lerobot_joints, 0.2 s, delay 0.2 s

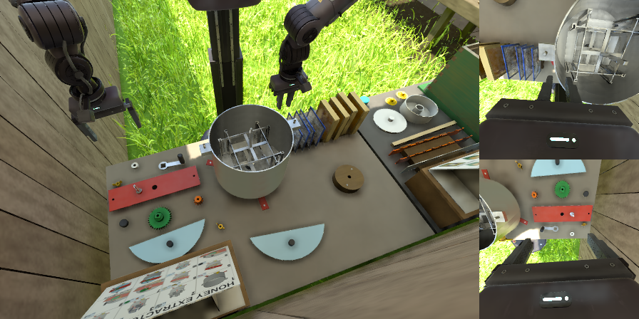R joints 118 59 -130 96 -73 13 111, 486 -366 431, 0 0 -100, 23 -97 0, 110. L joints 100 39 -125 119 -60 -7 -4, 372 154 325, 0 -1 -100, 17 -99 1, 25. Torso joints 920. Base. Camera 957 -88 945, -52 7 -85, 16 99 -1
{"right_j1.pos": 118.4, "right_j2.pos": 58.7, "right_j3.pos": -130.0, "right_j4.pos": 95.9, "right_j5.pos": -73.3, "right_j6.pos": 12.6, "right_j7.pos": 110.8, "right_grip.pos": 100, "left_j1.pos": 99.9, "left_j2.pos": 38.5, "left_j3.pos": -125.5, "left_j4.pos": 118.9, "left_j5.pos": -60.1, "left_j6.pos": -6.7, "left_j7.pos": -4.1, "left_grip.pos": 22, "t1.pos": 919.9, "forward.pos": 0.0, "left.pos": 0.0, "turn_left.pos": 0.0}

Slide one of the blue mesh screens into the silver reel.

{"right_j1.pos": 118.6, "right_j2.pos": 58.6, "right_j3.pos": -130.0, "right_j4.pos": 95.8, "right_j5.pos": -73.5, "right_j6.pos": 12.7, "right_j7.pos": 110.7, "right_grip.pos": 100, "left_j1.pos": 85.9, "left_j2.pos": 54.3, "left_j3.pos": -124.1, "left_j4.pos": 119.2, "left_j5.pos": -57.1, "left_j6.pos": -19.5, "left_j7.pos": -20.3, "left_grip.pos": 22, "t1.pos": 917.9, "forward.pos": 0.1, "left.pos": -0.1, "turn_left.pos": 0.0}
